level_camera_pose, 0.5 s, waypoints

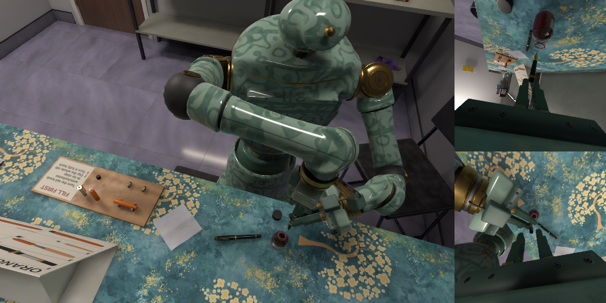R 188 569 289, 0 100 0, -54 0 -84, 24. L 190 645 288, -88 46 -9, 10 -1 -99, 8. Base. Camera 1563, 2 79 61, 100 -3 0
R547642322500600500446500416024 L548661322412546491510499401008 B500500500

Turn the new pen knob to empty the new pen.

R544644321 L545663321412547490510499401006
